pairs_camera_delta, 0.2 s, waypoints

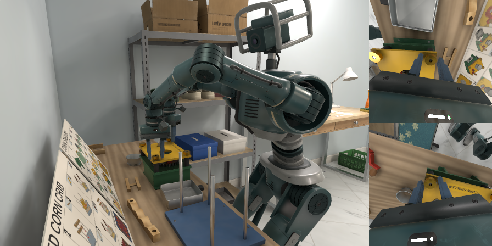R -73 73 1138, 1 98 22, 79 12 -60, 36. L -110 124 911, 1 97 23, -97 6 -25, 37. Base. Camera 455, -2 -98 -22

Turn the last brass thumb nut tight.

R: position x=+0 y=+0 z=+0 rotation rx=+0.0 ry=+0.1 rz=+0.0 grip=-22 | L: position x=+0 y=-1 z=+0 rotation rx=+0.0 ry=+0.1 rz=+0.0 grip=-23 | base forward=+0 left=+0 turn_left=+0.0
